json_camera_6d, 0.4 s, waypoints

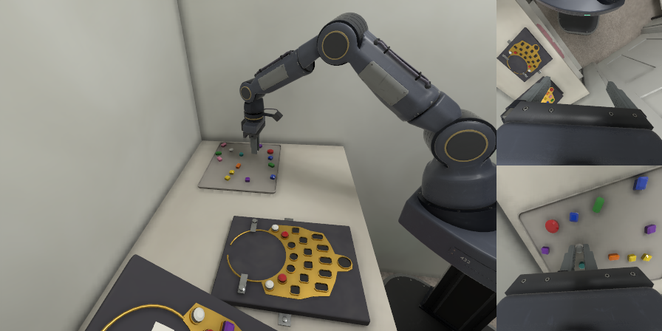R 27 -62 927, 5 82 57, -35 55 -76, 15. L 362 -33 109, 5 82 57, 64 41 -65, 110. Base. Camera 518, -5 -82 -57
{"right": {"position": [0.027, -0.062, 0.927], "rotation": [0.937, 0.158, -0.311, -0.346, 0.547, -0.762], "gripper": 0.015}, "left": {"position": [0.362, -0.033, 0.109], "rotation": [0.769, -0.394, 0.504, 0.638, 0.410, -0.652], "gripper": 0.110}, "base": [0.000, 0.000, 0.000]}

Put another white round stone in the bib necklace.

{"right": {"position": [0.052, -0.008, 0.783], "rotation": [0.909, 0.200, -0.367, -0.415, 0.534, -0.737], "gripper": 0.000}, "left": {"position": [0.363, -0.033, 0.108], "rotation": [0.769, -0.394, 0.504, 0.638, 0.411, -0.651], "gripper": 0.110}, "base": [0.000, 0.000, 0.000]}
